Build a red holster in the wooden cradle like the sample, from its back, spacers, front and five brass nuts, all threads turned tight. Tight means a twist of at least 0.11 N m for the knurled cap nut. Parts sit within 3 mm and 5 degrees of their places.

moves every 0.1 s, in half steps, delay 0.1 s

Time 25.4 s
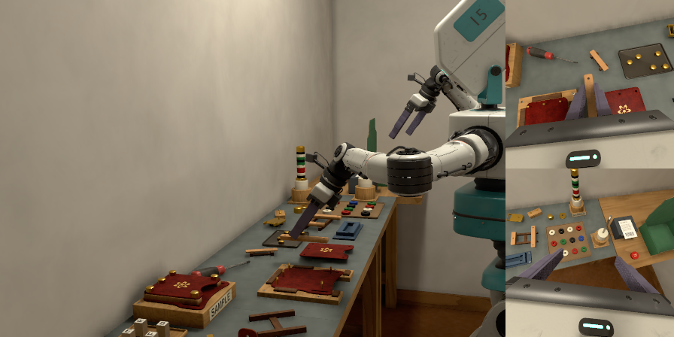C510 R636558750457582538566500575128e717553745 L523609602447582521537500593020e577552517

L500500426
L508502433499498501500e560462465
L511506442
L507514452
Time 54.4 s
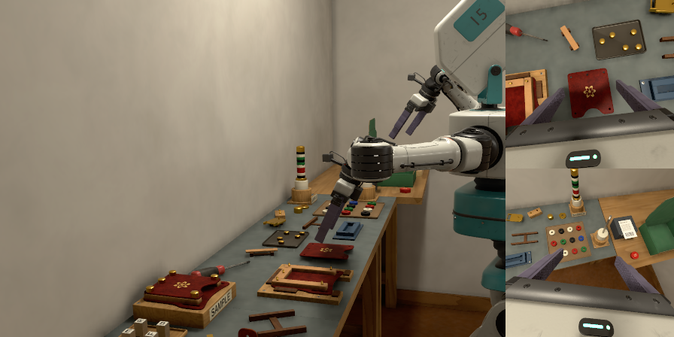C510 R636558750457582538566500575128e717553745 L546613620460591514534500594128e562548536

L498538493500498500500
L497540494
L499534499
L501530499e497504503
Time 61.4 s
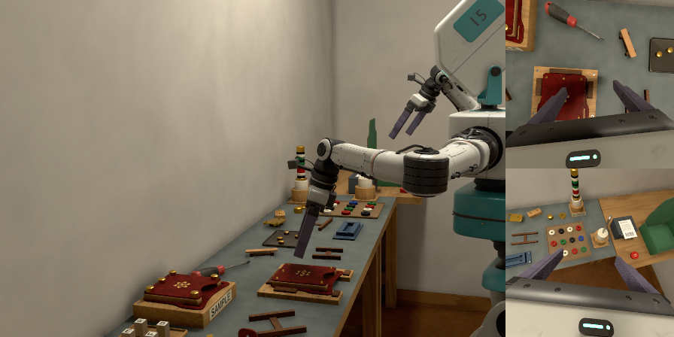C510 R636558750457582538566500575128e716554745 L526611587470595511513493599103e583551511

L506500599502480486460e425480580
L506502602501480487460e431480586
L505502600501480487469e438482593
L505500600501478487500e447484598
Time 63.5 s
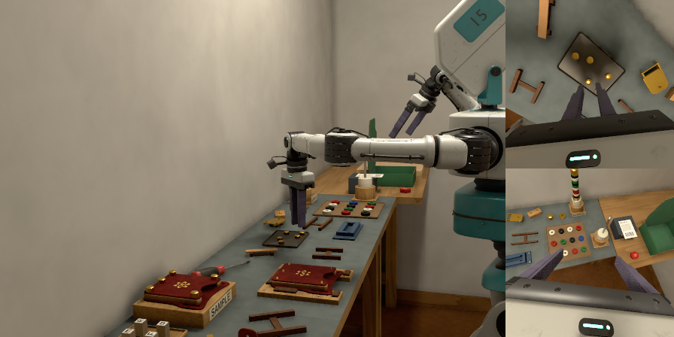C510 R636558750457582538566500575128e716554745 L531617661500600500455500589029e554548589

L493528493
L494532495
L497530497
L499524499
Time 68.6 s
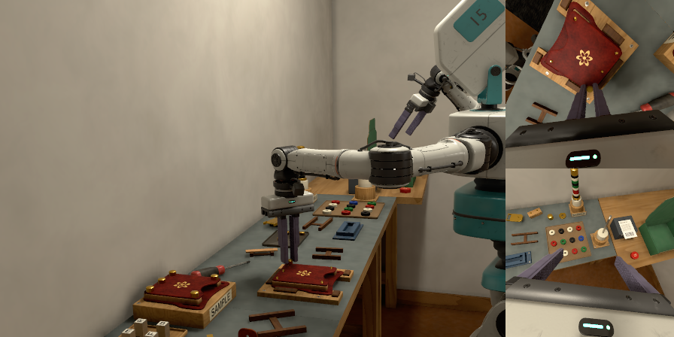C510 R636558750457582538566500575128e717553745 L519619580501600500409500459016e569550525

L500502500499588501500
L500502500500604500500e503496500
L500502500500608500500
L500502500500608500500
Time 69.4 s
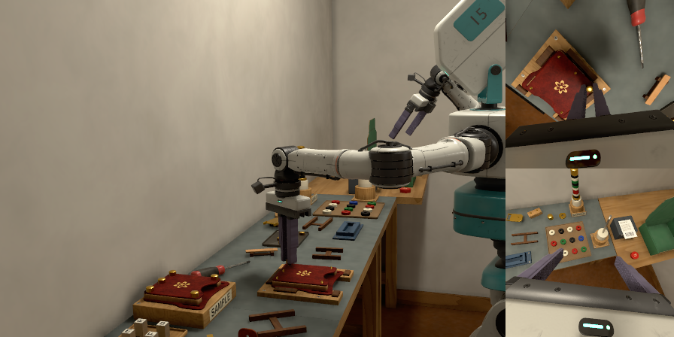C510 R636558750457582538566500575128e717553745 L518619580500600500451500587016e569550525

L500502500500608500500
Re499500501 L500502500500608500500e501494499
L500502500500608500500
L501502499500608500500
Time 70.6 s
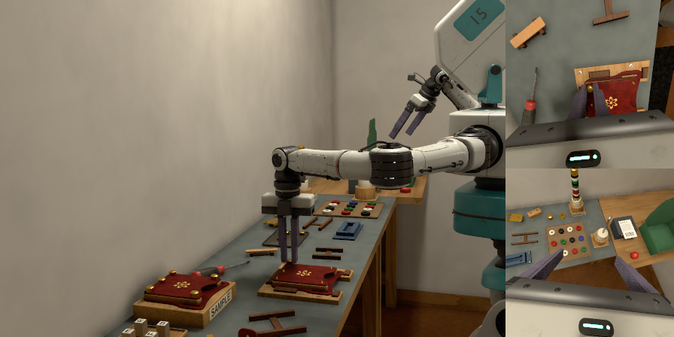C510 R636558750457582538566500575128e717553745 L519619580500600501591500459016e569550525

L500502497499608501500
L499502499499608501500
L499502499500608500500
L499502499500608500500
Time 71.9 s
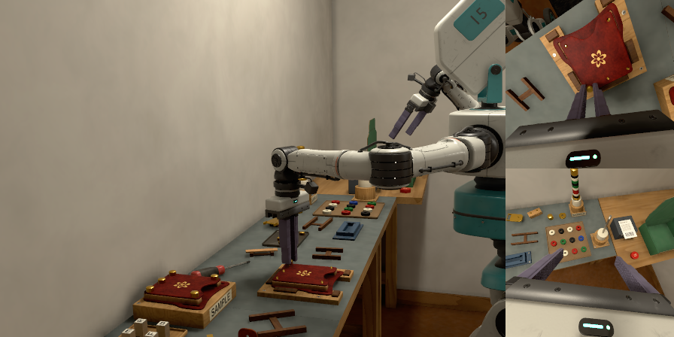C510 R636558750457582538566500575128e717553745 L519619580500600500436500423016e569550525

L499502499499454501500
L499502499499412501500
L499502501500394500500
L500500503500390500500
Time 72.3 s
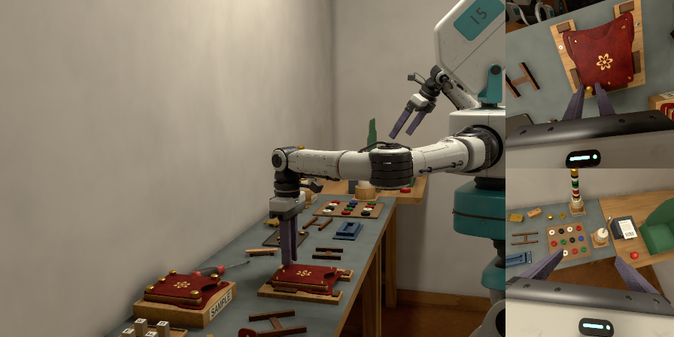C510 R636558750457582538566500575128e717553745 L519620580500600499464499407027e569550525

L500498503501392501500
L499500501501392501500
L499500499500392500500
L500500500500392500500
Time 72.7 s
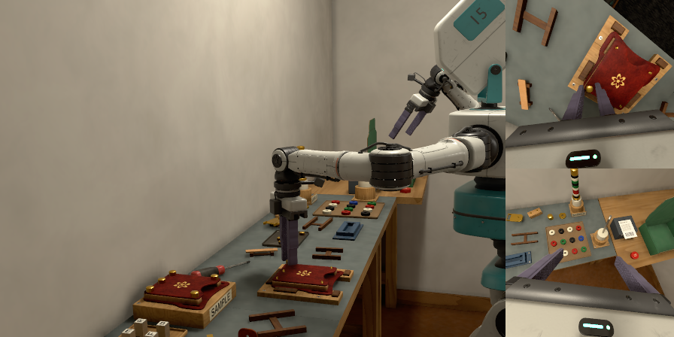C510 R636558750457582538566500575128e717553745 L519620580500600500546500411027e569551525

L500500500500392500500
L500500500500392500500e499494499
L500500500500392500500
L499500501501392501500
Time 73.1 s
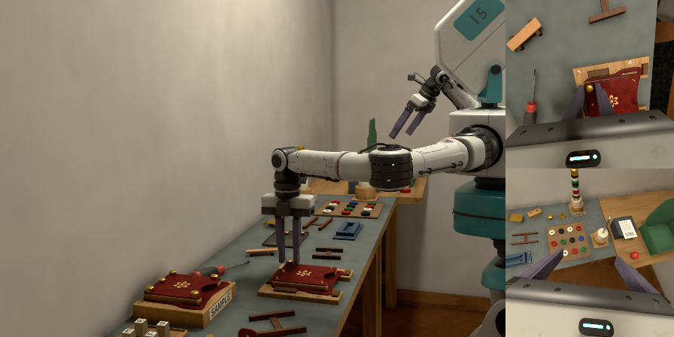C510 R636558750457582538566500575128e717553745 L519620580500600499597500474027e569551525

L499502501501390501500
L500500500500390500500
L501500499500392500500
L500500500500392500500
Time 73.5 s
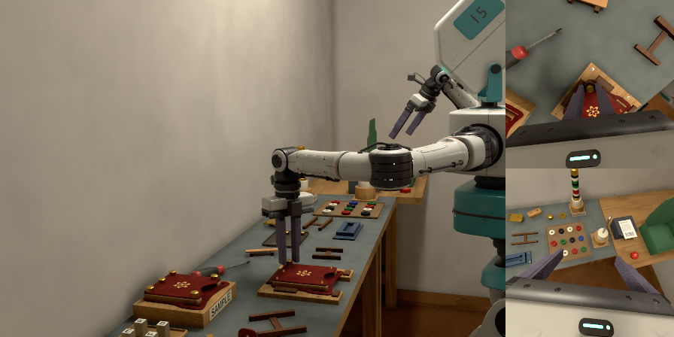C510 R636558750457582538566500575128e717553745 L518620580500600500584500555027e569551525

L500500500500392500500
L500500500500392500500
Re499500501 L500500500500392500500e500494500
L500500500500392500500
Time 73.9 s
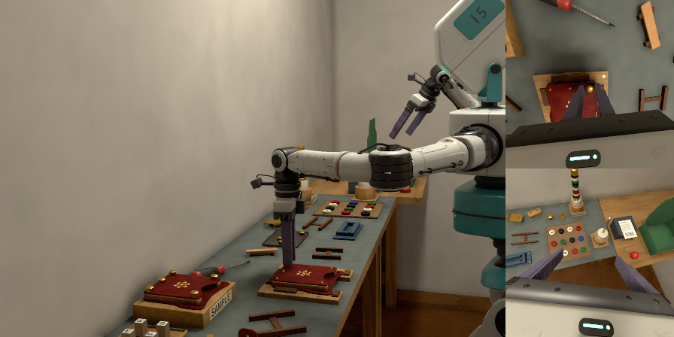C510 R636558750457582538566500575128e717553745 L518620580500600500516501599027e569551525

L500500500500392500500
L500500500500392500500
L500500500500392500500
L500500500500392500500
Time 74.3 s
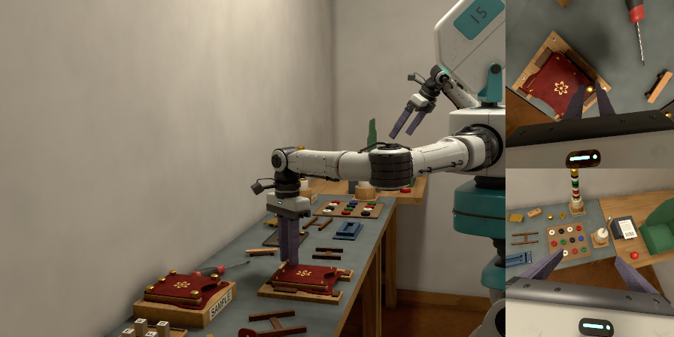C510 R636558750457582538566500575128e717553745 L518620580500600500437500578027e569551525

L500500500500390500500
L500500500500390500500
L500500500500392500500
Re499500501 L500500500500400500500e500494500
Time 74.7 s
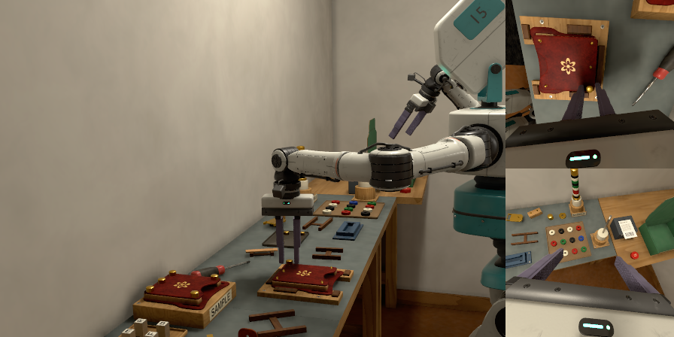C510 R636558750457582538566500575128e717553745 L518620580500600500400500505027e569551525

L500500500500438500500
hold
hold
L500500500500500500500
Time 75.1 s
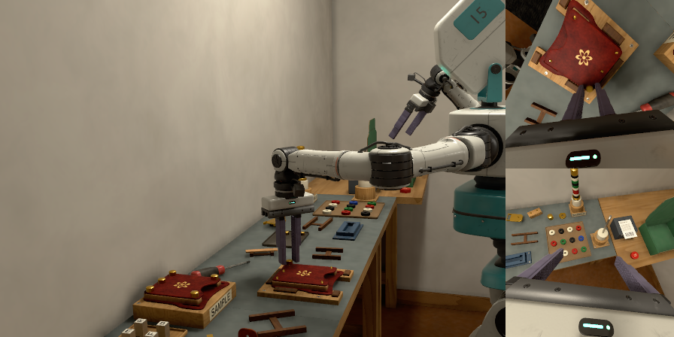C510 R636558750457582538566500575128e717553745 L518620580500600500409500458027e569550525

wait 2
L500500500500502500480
L500502500500512500500
L500502500500548500500
L500500500500588500500
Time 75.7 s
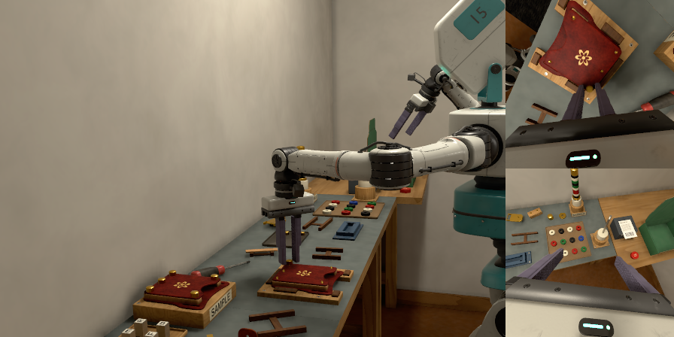C510 R636558750457582538566500575128e717553745 L518620580500600500408500462027e569550525

L500498500500604500500
L500498500500606500500
L500500500500608500500
L500500500500608500500
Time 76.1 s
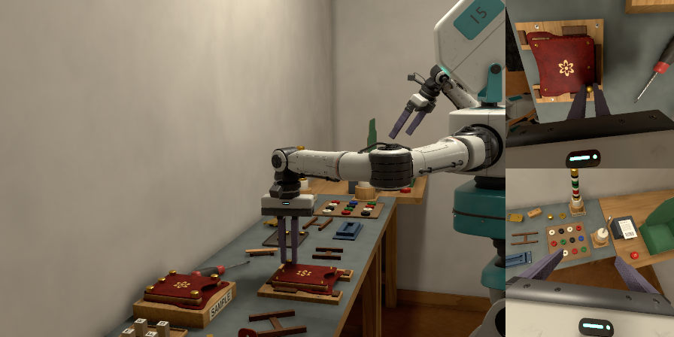C510 R636558750457582538566500575128e717553745 L518620580500600500406500534017e569551525

L500498500500608500500
L500498500500608500500
Re499500501 L500500500500608500500e500494500
L500500500499608501500
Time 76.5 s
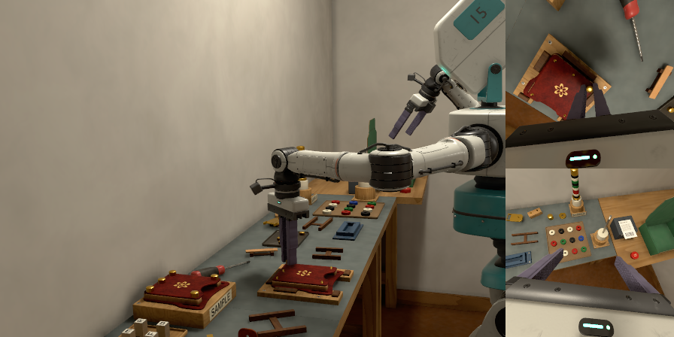C510 R636558750457582538566500575128e717553745 L518620580500600500462500592017e569551525

L500498500500608500500
L501500499500608500500
L501500499500608500500
L500500497500608500500
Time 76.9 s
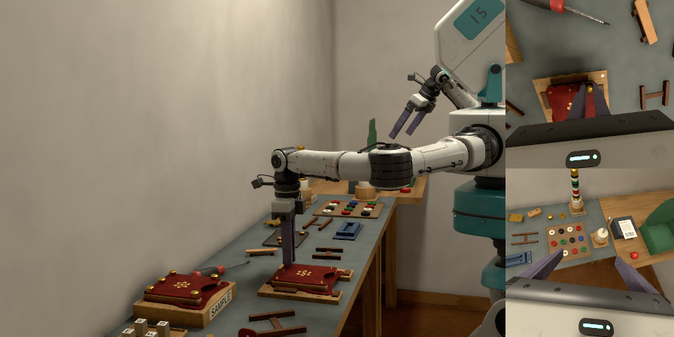C510 R636558750457582538566500575128e717553745 L519620580500600500543500590017e569551525

L499500499500608500500
L499500499500608500500
L501500499500608500500
L501500499500608500500
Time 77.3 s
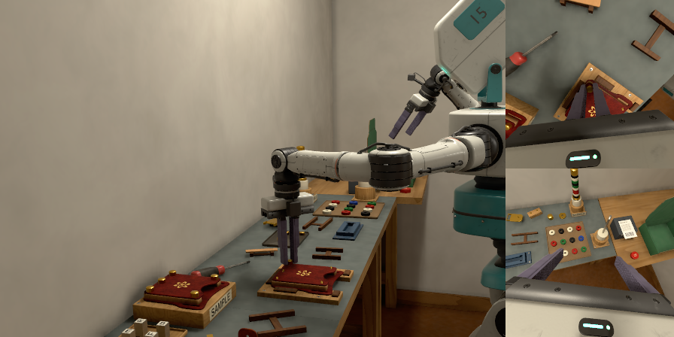C510 R636558750457582538566500575128e717553745 L518620580500600500596500529017e569551525

Re499500501 L500500497500608500500e501492499
L499498499500608500500
L499498499500606500500
L501500499499606501500
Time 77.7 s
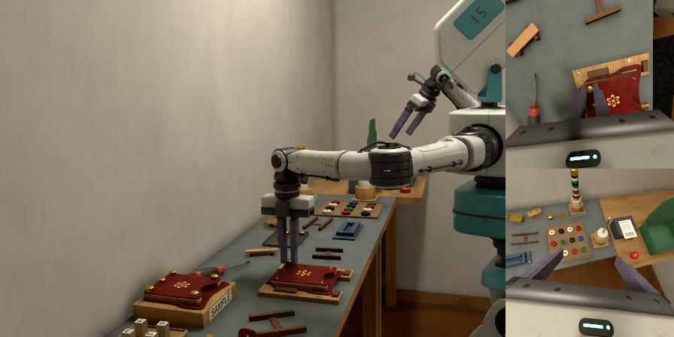C510 R636558750457582538566500575128e717553745 L518620580500600500586500449017e569550525

L501500499499608501500
L500500500500608500500
L499500499500608500500
L500500500500608500500
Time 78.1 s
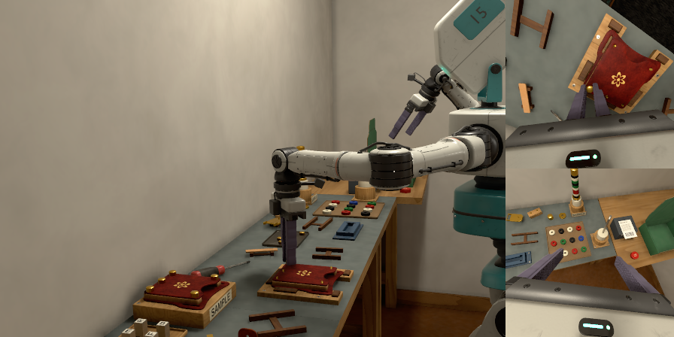C510 R636558750457582538566500575128e717553745 L519620580500600500521500402017e569551525

L500500500500608500500
L500498500500600500500
L500498500500562500500
L500500500500522500500
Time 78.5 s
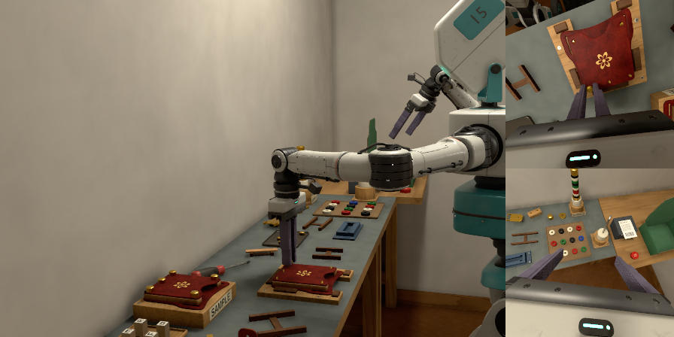C510 R636558750457582538566500575128e717553745 L518620580500600500444500417017e569551525

hold
hold
L500498500500500500510
L500498500500494500500
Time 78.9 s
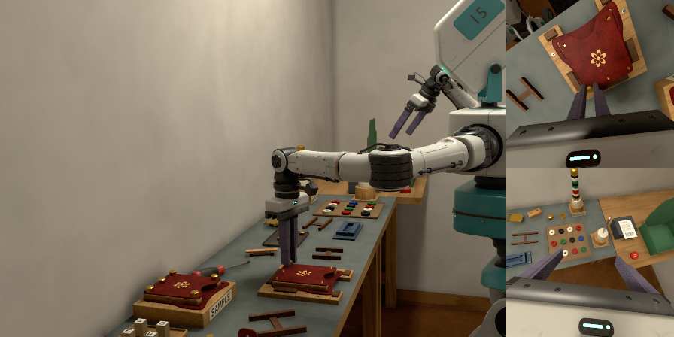C510 R636558750457582538566500575128e717553745 L518620580500600500436500423017e569551525

L500498500500456500500
Re499500501 L500500500500414500500e501494499
L500500500500396500500
L500498500500392500500
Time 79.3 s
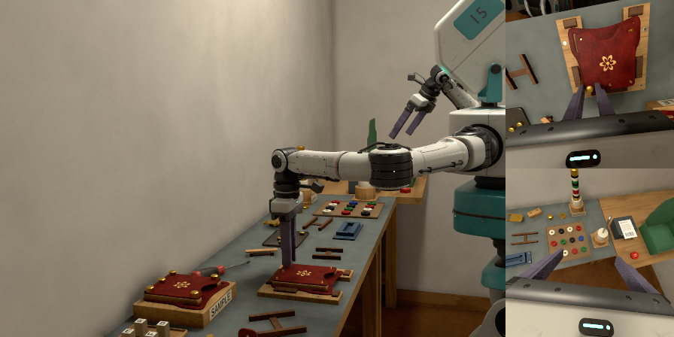C510 R636558750457582538566500575128e717553745 L518620580500600500475500403027e569551525

L501500499500392500500
L500500500500392500500
L500500500500390500500
L500500500500390500500
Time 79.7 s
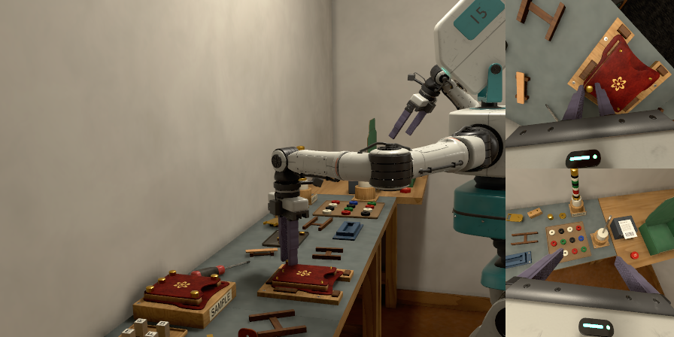C510 R636558750457582538566500575128e717553745 L518620580500600499555500416027e569551525

L500500500500392500500
L500500500501392501500
Re499500501 L501500501501392501500e501494499
L500500500501392499500
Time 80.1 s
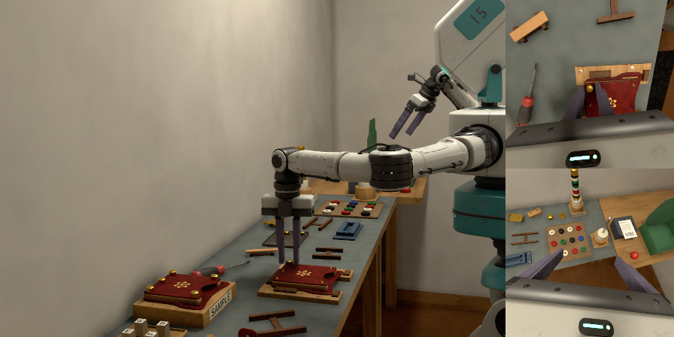C510 R636558750457582538566500575128e717553745 L518620580500600500599500485027e569551525

L500500500501392499500
L501502499500392500500
L500500500500392500500
L499498501500392500500
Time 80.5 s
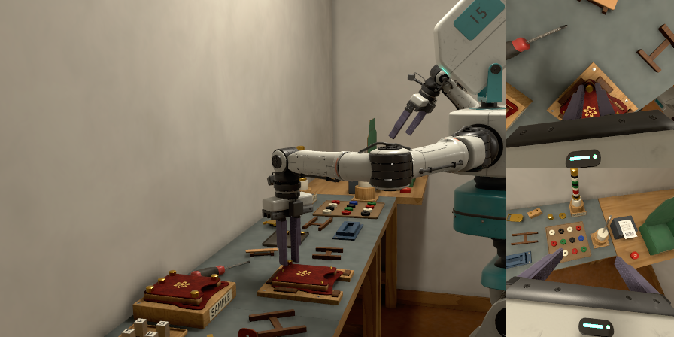C510 R636558750457582538566500575128e717553745 L519620580500600500578500563027e569551525

L500500500500392500500
L500500500500392500500
L500500500500392500500
Re499500501 L500500500500392500500e500494500
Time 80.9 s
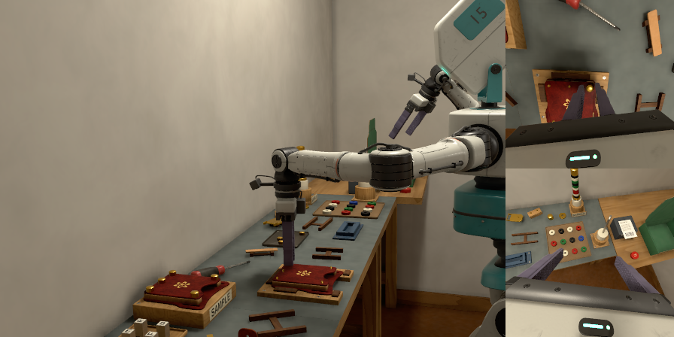C510 R636558750457582538566500575128e717553745 L518620580500600500506500600027e569551525

L500500500500390500500
L500500500500390500500
L501502499500392500500
L500500500500392500500
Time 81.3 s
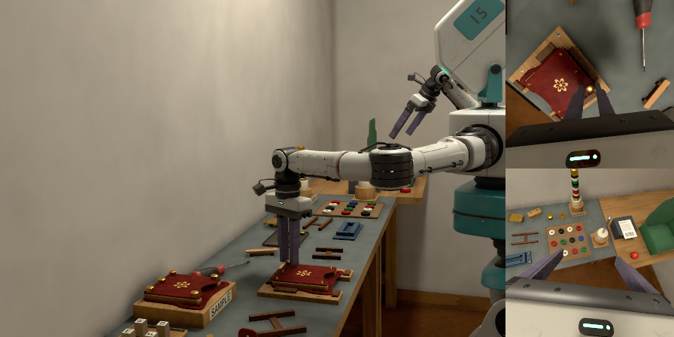C510 R636558750457582538566500575128e717553745 L519620580500600500429500571027e569551525

L500498500500392500500
L500500500501392499500
L500502500501392499500
L500500500500400500500
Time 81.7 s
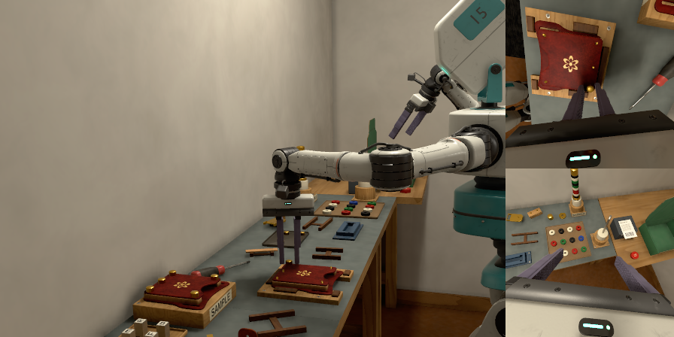C510 R636558750457582538566500575128e717553745 L519620580500600500400500495027e570551525

L500500500500438500500
L500500500
L500500500499496499500
hold
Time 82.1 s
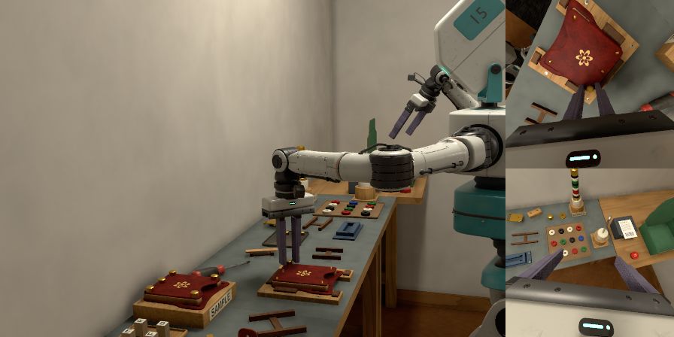C510 R636558750457582538566500575128e717553745 L519620580500600500409500458027e570551525

hold
L500500500500504500480
L500500500501512501500
L500500500500548500500e499494499
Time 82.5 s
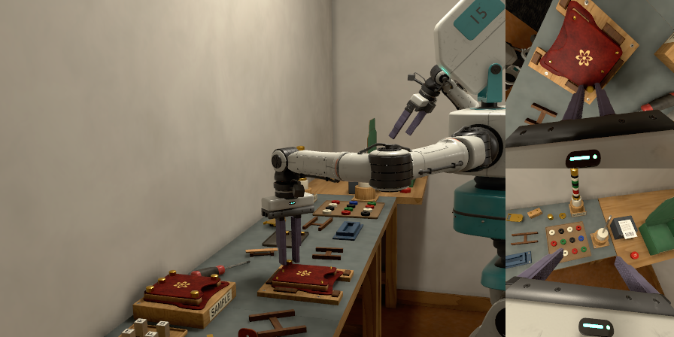C510 R636558750457582538566500575128e717553745 L519620580500600500408500460023e569551525

L500500500500588500500
L500500500500604500500
L500500500500608500500
L500500500500608500500
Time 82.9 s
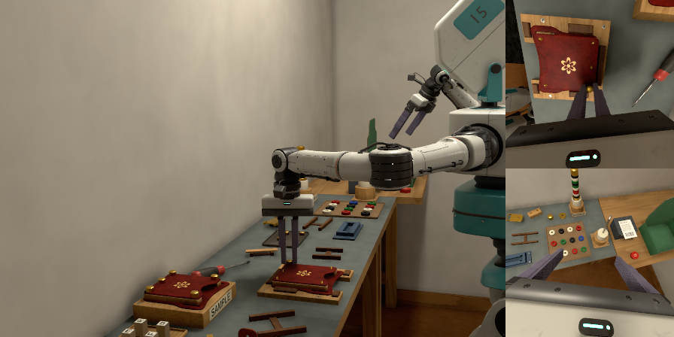C510 R636558750457582538566500575128e717553745 L519620580500600500403500524017e569551525

L500500500500608500500
L500500500500608500500
L500500500500608500500
Re499500501 L500500500500608500500e500494500
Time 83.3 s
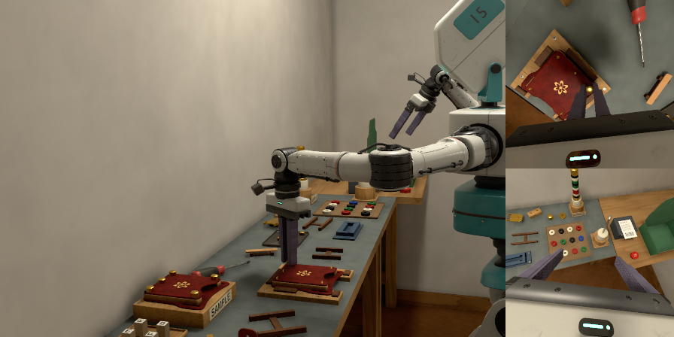C510 R636558750457582538566500575128e717553745 L518620580500600500452500588017e569551525

L500500500500608500500
L500500500500608500500
L501500499500608500500
L501500499500608500500
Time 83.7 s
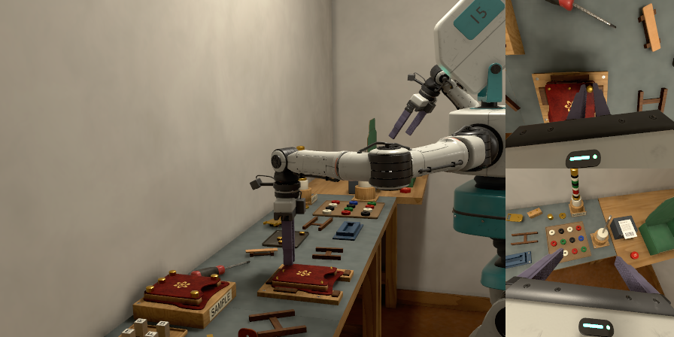C510 R636558750457582538566500575128e717553745 L518620580500600500533500594017e569551525

L501500499500608500500
L500500497500608500500
L499500499500608500500
L499500499500608500500
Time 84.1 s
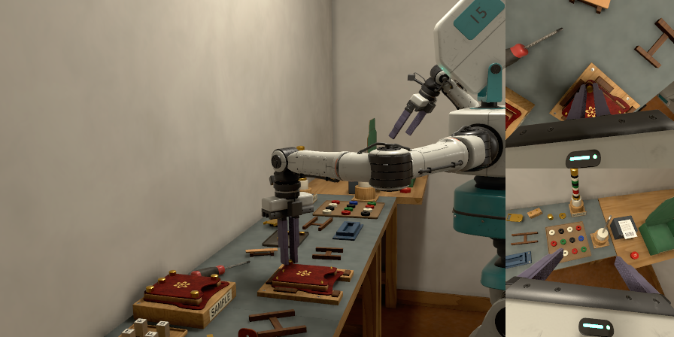C510 R636558750457582538566500575128e717553745 L519620580500600500592500539017e569551525

L501500499500608500500
Re499500501 L501500499500608500500e503492497
L500500497500608500500
L499500499500608500500
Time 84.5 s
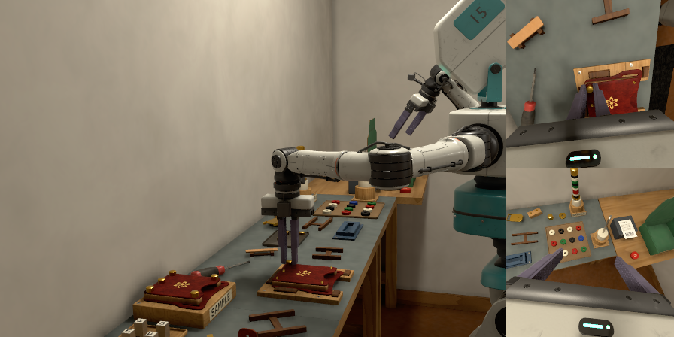C510 R636558750457582538566500575128e717553745 L519620580500600500591500458017e569551525

L499500499500608500500
L500500500501608501500
L500500500501608501500
L500500500500608500500
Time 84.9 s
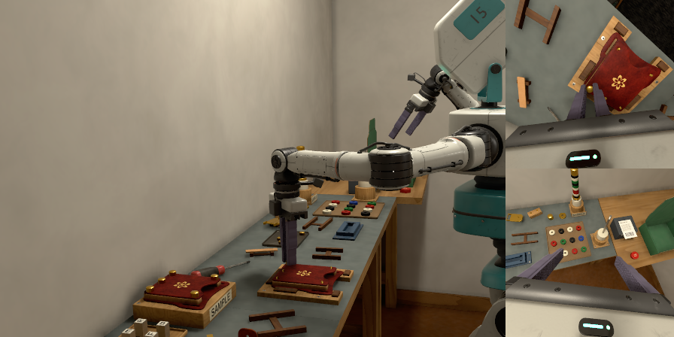C510 R636558750457582538566500575128e717553745 L519620580500600500530500405017e569551525

L500500500500608500500
L500500500500608500500
L500500500500600500500
L500500500501562501500
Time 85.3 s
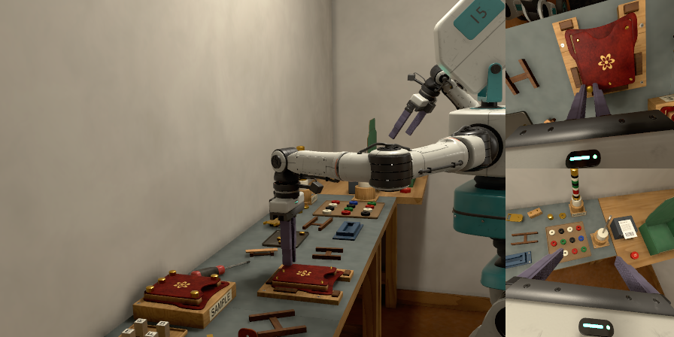C510 R636558750457582538566500575128e717553745 L519620580500600500450500413017e569551525

hold
L500500500500502500500
hold
L500500500500500500510
L500500500500502500500
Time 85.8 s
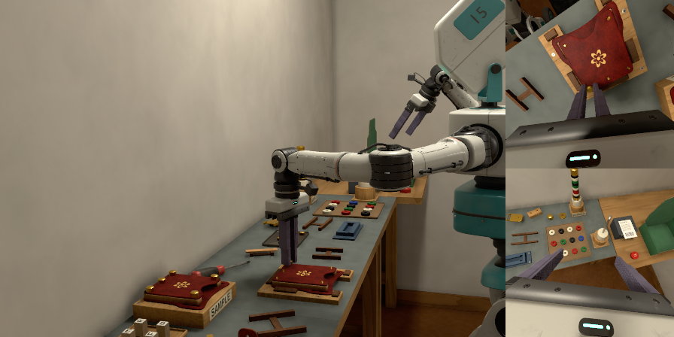C510 R636558750457582538566500575128e717553745 L518620580500600500436500423017e569551525

L500500500500496500500
L500500500500456500500
L500500500500412500500
L500500500500394500500
